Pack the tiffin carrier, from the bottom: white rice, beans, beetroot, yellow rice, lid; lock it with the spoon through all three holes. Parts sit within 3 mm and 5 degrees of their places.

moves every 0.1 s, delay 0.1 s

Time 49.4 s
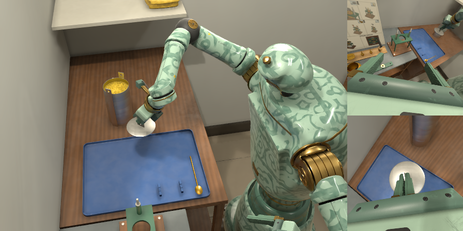C545 R465729480458587525554501584003e511668533 L537704346427554542546492589110e618734327

R498476547501493500500
R498478548501493500500
R498481548500493500500
R498486546500493500500
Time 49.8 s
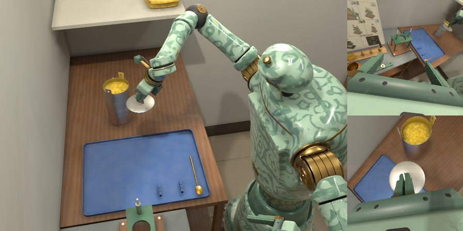C545 R464720501454587520543502590003e521667554 L537704346427554542546492589110e618734327

R497491543501494500500e518514537
R492497536501495500500e512517528
R486503530500496500500
R479506524501498500500
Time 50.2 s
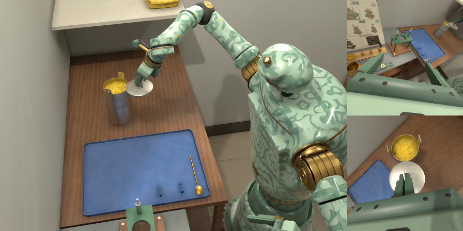C545 R460718517453587516535502594003e527673567 L537704346427554542545492589110e618734327

R475508519501499500500
R478508512
R484505507
R492502503
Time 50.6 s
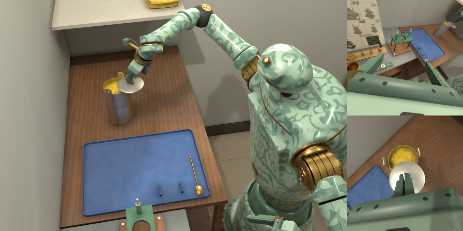C545 R451722523453587516534501594003e525676567 L537704346427554542545492589110e618734327

R498500501
hold
hold
hold
R492502503499500499500
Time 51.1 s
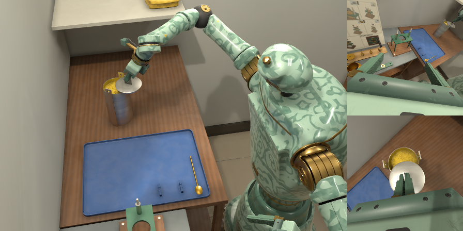C545 R450722523453587516534501594003e525677567 L537704346427554542545492589110e618734327

R483504505499500497500
R478505507499500497500
R478504507
R482502507500500500500
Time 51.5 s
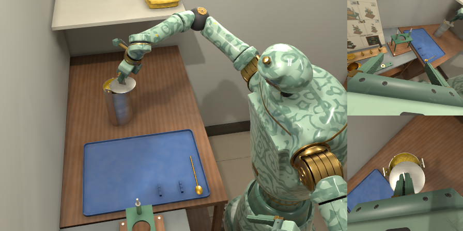C545 R441724526456589515534501594003e521678563 L537704346427554542545492589110e618734327

R486501505
R490502504
R494502503500500502500
R498502501501500503500
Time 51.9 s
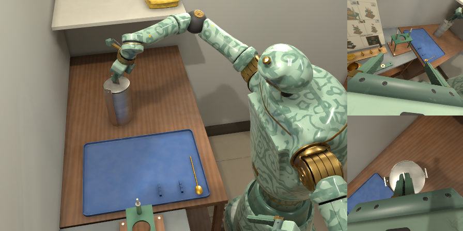C545 R436725527455588515534502594003e519679562 L537704346427554542545492589110e618734327

R501503500501500504500
R501505500
R501507500
R501509500
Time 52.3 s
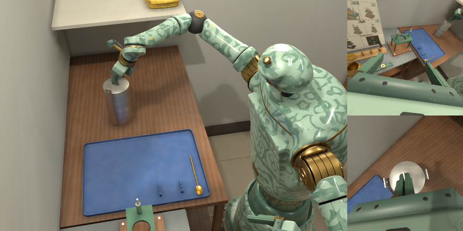C545 R436727527452586516534502594003e519680563 L537704346427554542545492589110e618733327

R501510501
hold
R500511501
hold
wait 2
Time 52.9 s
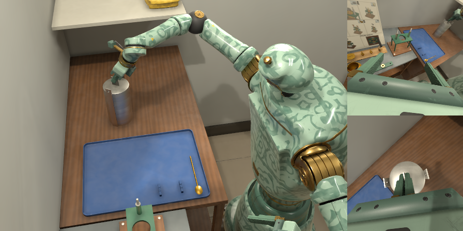C545 R436727527451586516534502594003e519681563 L538704346427554542545492589110e618734327

R500506501
R500501501500500498500
R500500500
R500500500500500499521
hold
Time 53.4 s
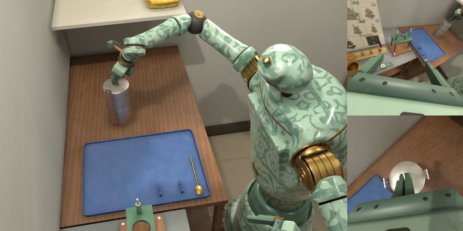C545 R436727527452586516534501594022e519681562 L537704346427554542545492589110e618734327

hold
hold
R501498500
R505492499
R510485496
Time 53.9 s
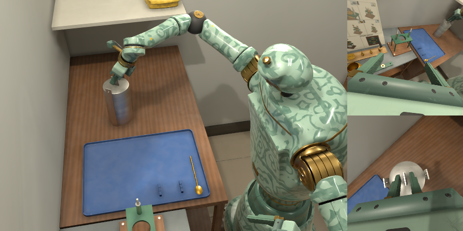C545 R436726527453587516534501594024e520680563 L537704346427554542545492589110e618733327

R516480493500501500500
R519480490499502500493
R521488484498504499500
R523500479497507497500e501490494
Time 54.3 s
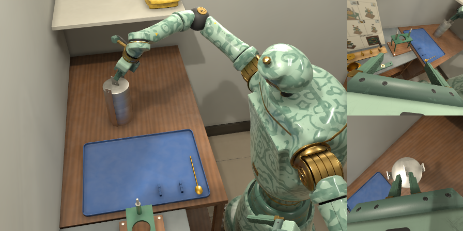C545 R443718524453587516536502593017e522676563 L537704346427554542545492589110e618733327

R527510472496509496500
R530516467495511496500
R532519464494512495500
R533521464494513495500
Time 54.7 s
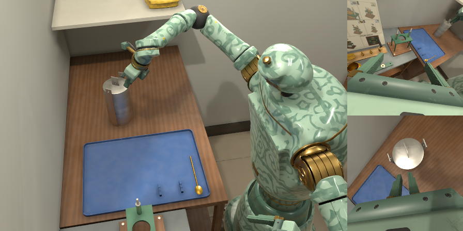C545 R456723511460590517550505587017e520674558 L537704346427554542545492589110e618733327

R533521463494513495500
R533521462494513495500
R533520463494513495500
R533520463494512495500
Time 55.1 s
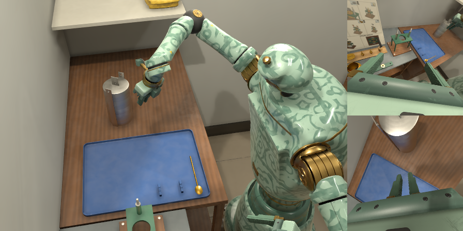C545 R470732495471594517567507574017e514676550 L537704346427554542545492589110e618733327

R533520462494512495500e486507477
R533520462493513495500e486510477
R533520463493513495500e486513476
R533520463494512495500
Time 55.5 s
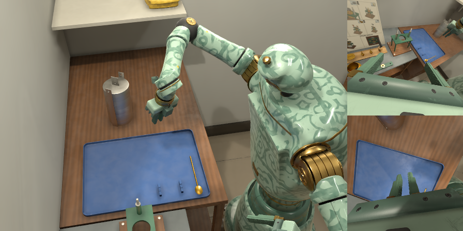C545 R485741478481597514581508559017e508680540 L537704346427554542545492589110e618734327

R533520462494512495500
R533520461493512495500
R533520462493512495500
R533520462494513495500
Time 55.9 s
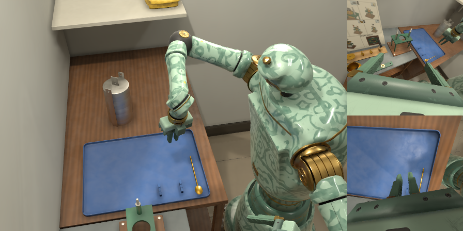C545 R500750462490599508591505542017e502688527 L537704346427554542545492589110e618733327

R532520462494513495500
R531521463493512495500
R527522469494510496500
R521523476496508497500
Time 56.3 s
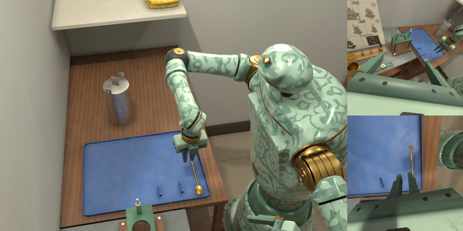C545 R514759446499600501597501524017e499699514 L537704346427554542545492589110e618733327

R512520485497504498500
R506515493498502499500
R502509498
hold
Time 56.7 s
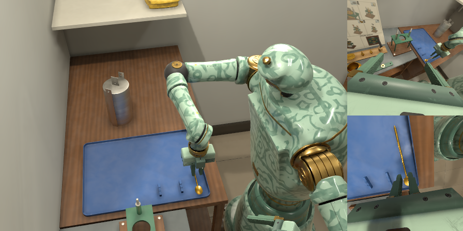C545 R518767441501600499598499517017e499705510 L537704346427554542545492589110e618733327

hold
hold
hold
R500507501
R500514502
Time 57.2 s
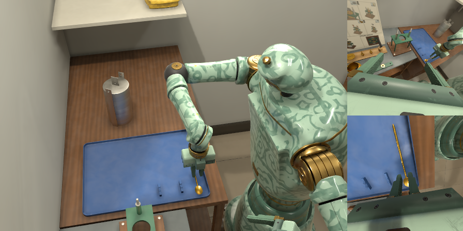C545 R518768441501600498598499518017e499706511 L537704346427554542545492589110e618734327

R499517502499501501500
R499516502
R500511502
R501507501
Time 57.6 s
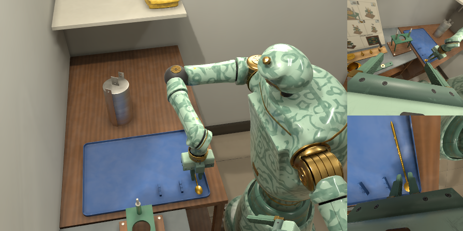C545 R518775441500600498599500516017e499710511 L537704346427554542545492589110e618734327

R500506500
R500506500
hold
hold
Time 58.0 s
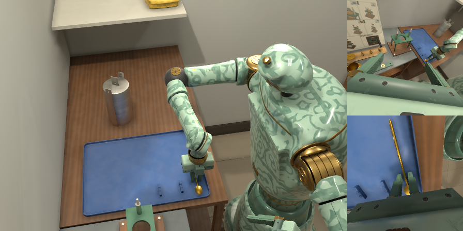C545 R518777441500600497599500516016e499712511 L537704346427554542545492589110e618733327

R501501500
R501500500500500500484
hold
hold
hold
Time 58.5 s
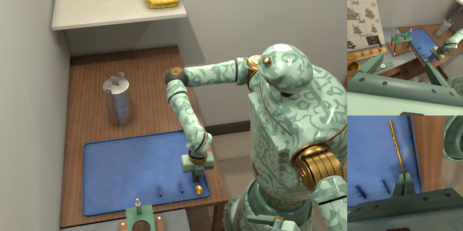C545 R518777441500600498599500516005e499712511 L537704346427554542545492589110e618734327

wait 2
R500490500
R500479501
R500468503500499500500e500476503
R499462506500497500500
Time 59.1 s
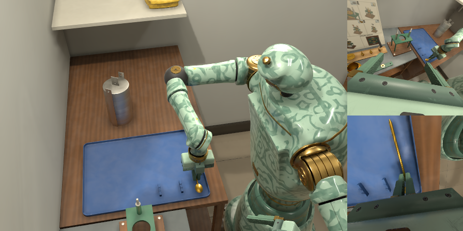C545 R518771442500600497599500517005e499706512 L537704346427554542545492589110e618734327

R497465512501493500500
R495473519501490500500
R493482526500486500500
R492488530500483500500
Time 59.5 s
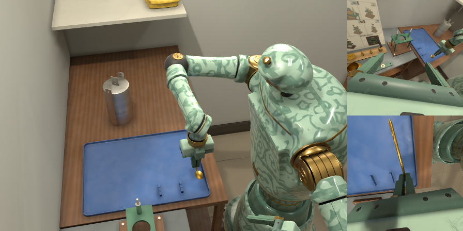C545 R516757448500600497596501529005e500697521 L537704346427554542545492589110e618734327

R491490533501482500500
R491491533501482500500
R491492534501482500500
R492492534501482500500
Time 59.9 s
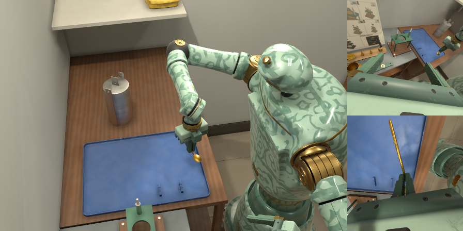C545 R512753462500600497584501555005e503693537 L537704346427554542545492589110e618734327

R492492534501482500500
R491491534501481501500
R491491534501481501500
R491492534501482500500
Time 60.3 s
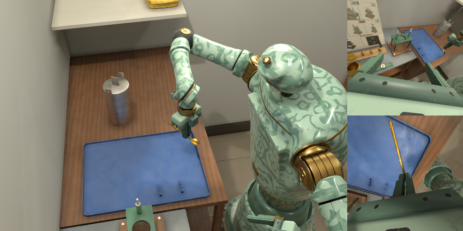C545 R509750476500600497568502574005e507691549 L537704346427554542545492589110e618734327

R491492534500482500500
R491492534501481500500
R491491534501481500500
R491491533501482500500
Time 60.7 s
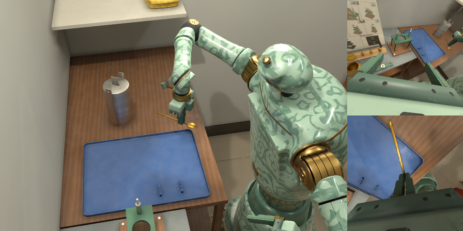C545 R504746492501600498541502591005e518689566 L537704346427554542545492589110e618734327

R492492531501484500500
R493493528501484501500
R492493529501484501500
R491492531501483500500
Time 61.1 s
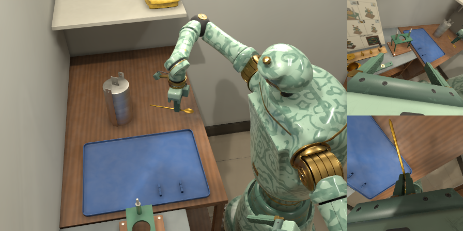C545 R500743505500600498517502599005e527690575 L537704346427554542545492589110e618734327

R490492533500482500500
R490492533500482500500
R490492532501482500500
R489492532501481500500
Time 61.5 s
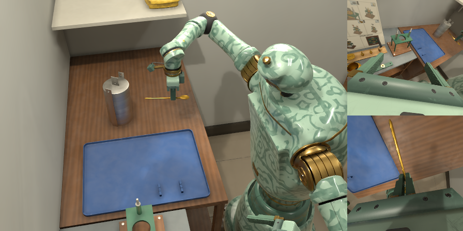C545 R496740520501600497489503599005e535692582 L537704346427554542545492589110e618734327

R488492532501481500500
R487491532501481500500
R486491531501482501500
R486492530501482501500
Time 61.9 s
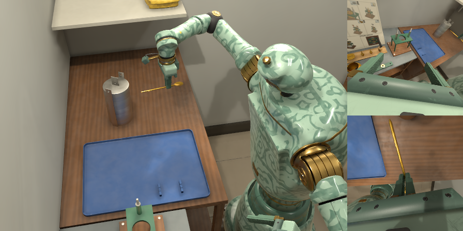C545 R490736534501600498461503592005e540694585 L537704346427554542545492589110e618734327

R485492530501481500500
R484492529501481500500
R483491529501481500500
R483491529501481500500
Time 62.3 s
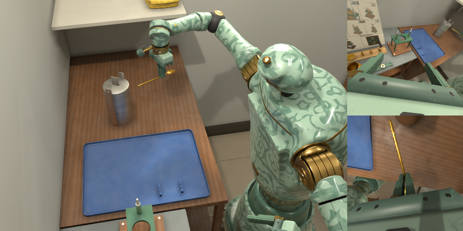C545 R483733547501600498437502578005e541693586 L537704346427554542545492589110e618734327

R482492528501481501500
R481492528501482501500
R479491528501482500500
R478492526501481500500
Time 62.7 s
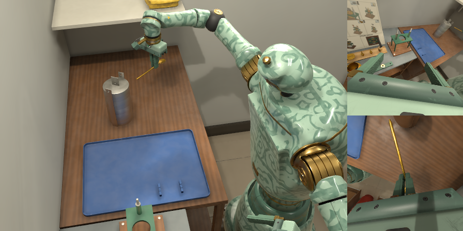C545 R474730559501600498418501557005e539690584 L537704346427554542545492589110e618734327

R476493524501483501500
R474495521501487501500
R471497515500491500500
R471500510500495501500
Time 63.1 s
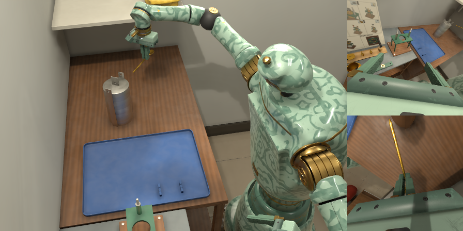C545 R463728569501600498407501537005e531686577 L537704346427554542545492589110e618734327

R475501506501498501500
R481501503
R490500501
R497500500
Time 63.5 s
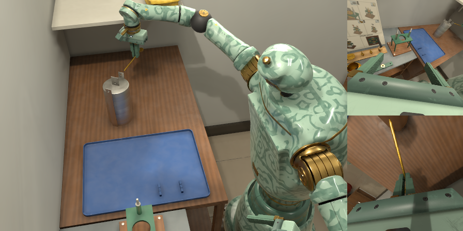C545 R453728572500600499406501534005e524685570 L537704346427554542545492589110e618734327

hold
R500499500
hold
hold
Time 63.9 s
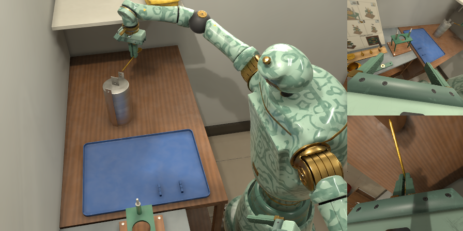C545 R453728572500600499406500534005e524685570 L537704346427554542545492589110e618734327

hold
R500501497500499500500
R499503494
R498503492
R498502492500499500500
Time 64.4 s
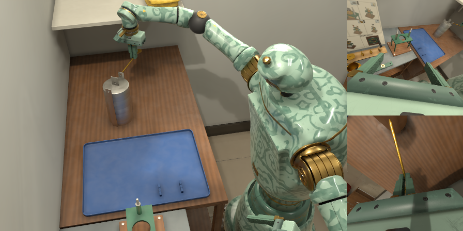C545 R452729569500600499406500534005e523685570 L537704346427554542545492589110e618734327

R498500493
R498499493500500500500
R498499493
R499500494
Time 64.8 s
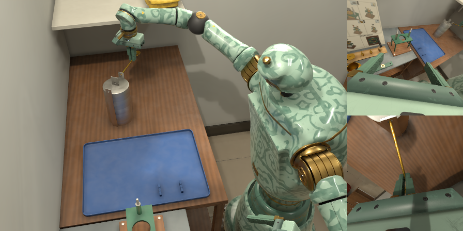C545 R451729566500600499406501533005e522685568 L537704346427554542545492589110e618734327

R499500496
hold
hold
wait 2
R498499493
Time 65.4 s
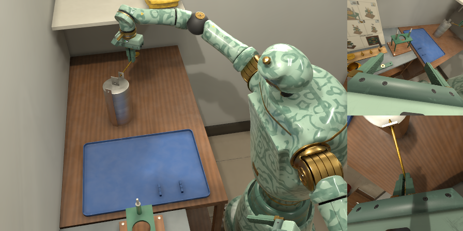C545 R451730565500600499406501533005e522685568 L537704346427554542545492589110e618734327

R495499485
R494499480
R494498479
R494499482500500500500
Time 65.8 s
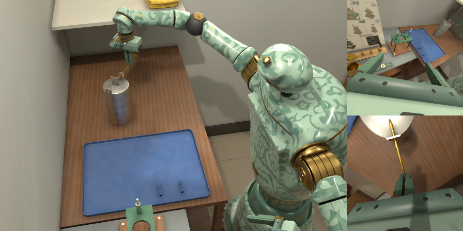C545 R448729558501600499406501533005e519684564 L537704346427554542545492589110e618734327

R495500486
R495500487
R495499485
R495499484
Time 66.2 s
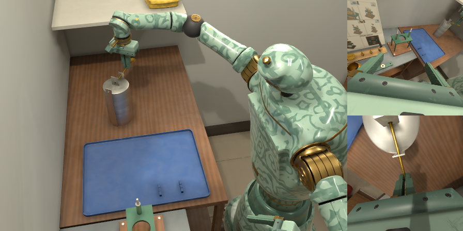C545 R446729552501600499406501533005e516684560 L537704346427554542545492589110e618734327

R495499483
R495499485
R496500488
R498500493
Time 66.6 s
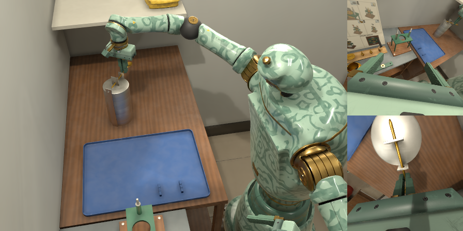C545 R444729545501600499406501533005e513684556 L537704346427554542545492589110e618734327

R499499497
hold
hold
hold
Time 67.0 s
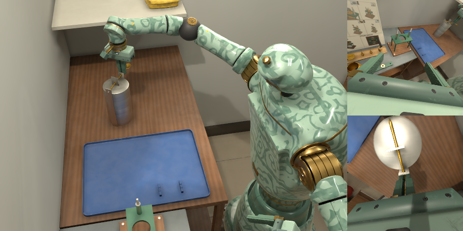C545 R443729543501600499406501533005e513684556 L537704346427554542545492589110e618734327

R501500501500500500534
hold
hold
hold
R502500503
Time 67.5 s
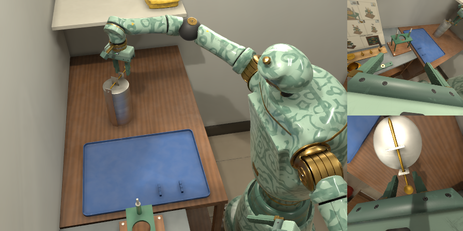C545 R443730544501600499406501533039e513684556 L537704346427554542545492589110e618734327

R504502510
R506504517
R508505522
R508504521
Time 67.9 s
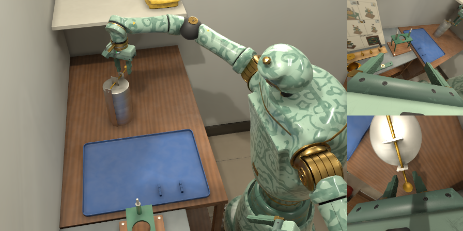C545 R445731549501600499406501533039e516685561 L537704346427554542545492589110e618734327

R506503515
R504502509
R502501504
R501500502
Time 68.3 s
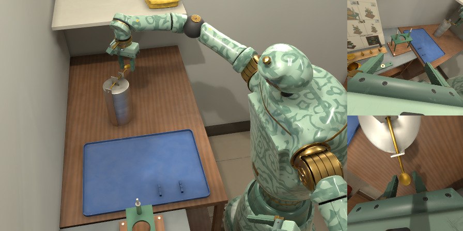C545 R447732555501600499406501533039e518686564 L537704346427554542545492589110e618734327

hold
hold
hold
R500499500500500500461
hold
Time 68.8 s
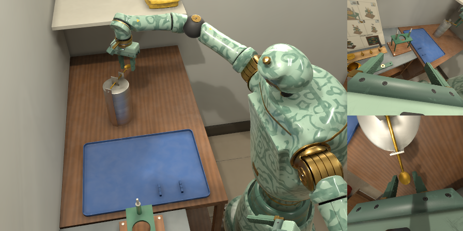C545 R447732555501600499406501533035e518686563 L537704346427554542545492589110e618734327

hold
hold
R501499499501500499500
R500497497503500499500
R499497494503500499500
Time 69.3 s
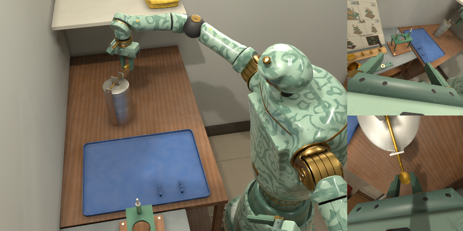C545 R447732555502600501406501533026e517685562 L537704346427554542545492589110e618734327

R498498492502500499500
R498499492
R497499491
R497500491
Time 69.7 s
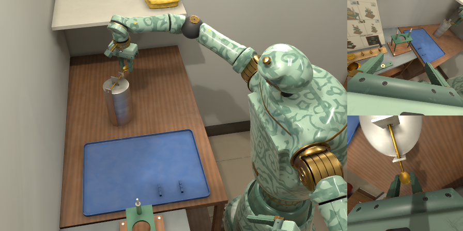C545 R446732551503600503406502534026e515684559 L537704346427554542545492589110e618734327

R498500492
R498500494
hold
R500500499
